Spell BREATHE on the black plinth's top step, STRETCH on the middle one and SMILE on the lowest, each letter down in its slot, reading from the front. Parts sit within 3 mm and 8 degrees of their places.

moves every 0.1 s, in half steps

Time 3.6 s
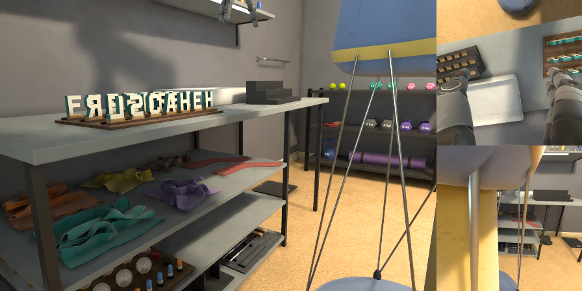C512 R522431566499600500425499434152t500408677i515590678m485590678e626339597

R501498496
B500504502
B501514506
B502527510
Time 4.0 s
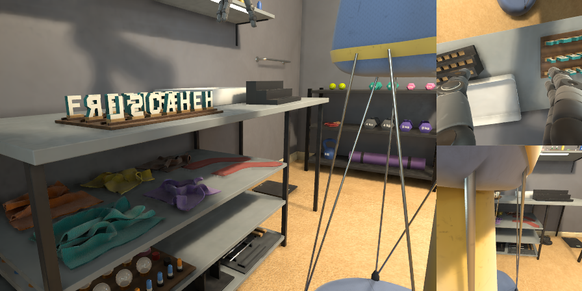C512 R518431563499600499425499434152t500408677i515590678m485590678e622339596

B502540515
B503550520
B503557523
B503561524
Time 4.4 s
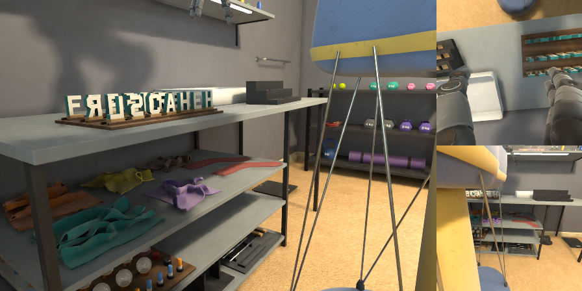C512 R491431541500600499429499429152t500408677i515590678m485590678e596339582

B503561524
R504496501 B503559523
B503552521
B502542517
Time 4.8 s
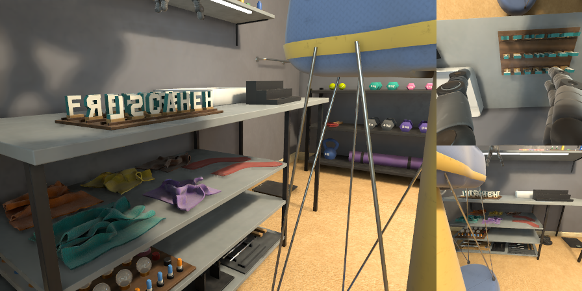C512 R465431517500600500434500425152t500408677i515590678m485590678e567339565

B502529512
B501516507
hold
hold
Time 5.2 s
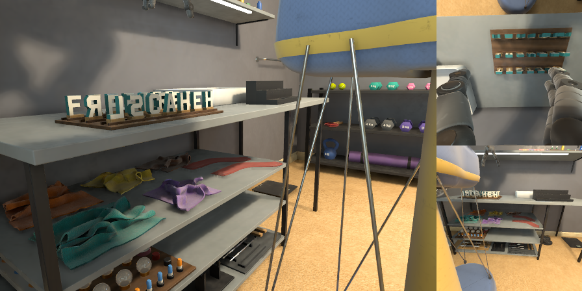C512 R459431511500600500436500424152t500408677i515590678m485590678e558339559

hold
hold
hold
hold
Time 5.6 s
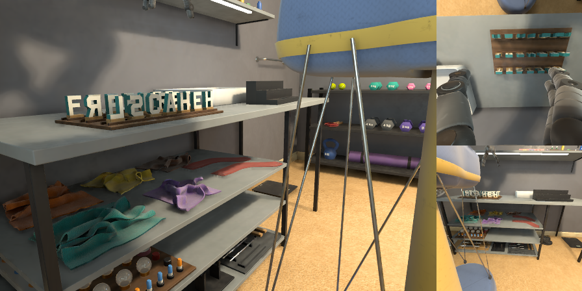C512 R459431511500600499436499424152t500408677i515590678m485590678e557339558

hold
hold
hold
R499496494t500501500i500499500m500499500
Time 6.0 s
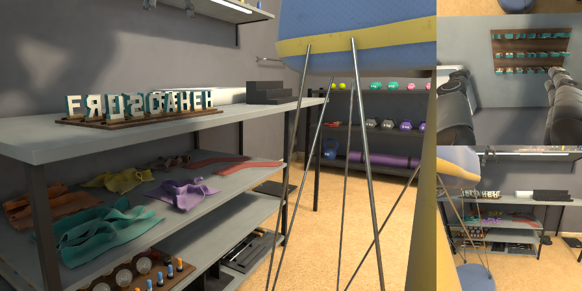C512 R459431512500600499435499424152t500408677i515590678m485590678e557339559

R497486485t500509500i500491500m500491500e500480488
R494478475t500512500i500488500m500488500e501456472
R491482460500494500500t500511499i500489499m500489499e494448464
R491498450500486500500t500508499i500490499m500490499e485464469
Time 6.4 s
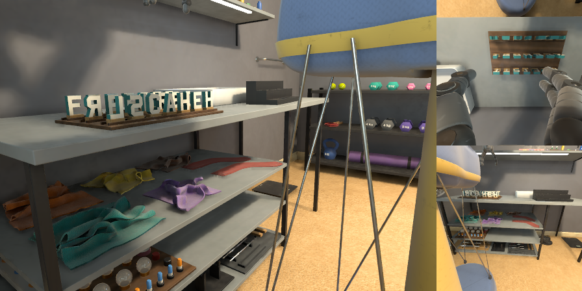C512 R458428506500600499438499422133t500421677i515576678m485576678e557331553

R488524453500470500500t500507500i500489500m500489500e475504491
R489552461498452502500t500506500i500488500m500488500e470530507
R492574478498434502500t500506500i500488500m500488500e477536514
R499584494498422502500t500507500i500488500m500488500e483536515
